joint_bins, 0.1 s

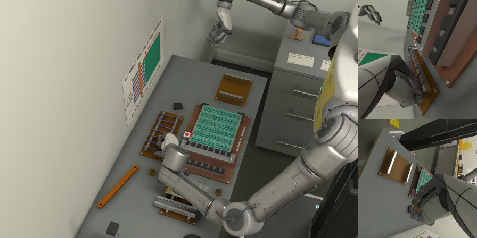R joints 21 55 -1 95 97 -100 -137, 583 -428 210, 55 35 -76, -75 60 -28, 13, tips 16 36 135, 25 65 135, 7 65 135, -11 44 71. L joints 29 29 -41 70 -97 32 77, 665 72 28, 64 -9 -77, 7 100 -6, 6, tips 16 -34 134, 17 -66 135, 7 -47 80, -11 -43 71. Torso joints 821. Base. Camera 318 1043 1465, 17 -62 -77, -96 -28 1

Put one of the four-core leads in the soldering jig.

128 128 128 128 128 128 128 30 128 128 128 128 128 128 128 128 128 128 128 128 128 128 128 128 128 128 128 8 128 126 128 128 130 128 128 128 128 128 128 128 128 128 128 128
